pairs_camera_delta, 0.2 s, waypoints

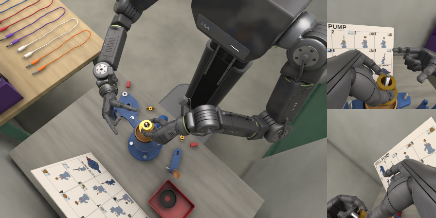R -127 39 712, 81 57 -15, -58 73 -36, 61, tips 13 -11 103, 12 89 104, 5 37 62, -8 34 55, -18 33 50. L -53 58 725, -65 -19 74, 61 -71 35, 17, tips 15 -19 104, 14 -59 105, 5 -38 53, -9 -36 47, -18 -35 42. Base. Camera 962, 9 -38 -92

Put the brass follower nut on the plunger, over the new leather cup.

R: position x=+0 y=+0 z=+0 grip=-1 index index_x=+0 index_y=+0 index_z=+0 middle middle_x=+0 middle_y=+0 middle_z=-1 ring ring_x=+1 ring_y=+0 ring_z=+1 little little_x=+0 little_y=+0 little_z=+0 | L: position x=-2 y=+6 z=+18 rotation rx=+1.1 ry=-4.3 rz=-10.6 grip=-15 thumb thumb_x=+3 thumb_y=-22 thumb_z=-7 index index_x=+2 index_y=+21 index_z=-8 middle middle_x=+0 middle_y=+0 middle_z=+0 ring ring_x=+0 ring_y=+1 ring_z=+0 little little_x=+0 little_y=+0 little_z=+0 | base forward=+0 left=+0 turn_left=+0.0
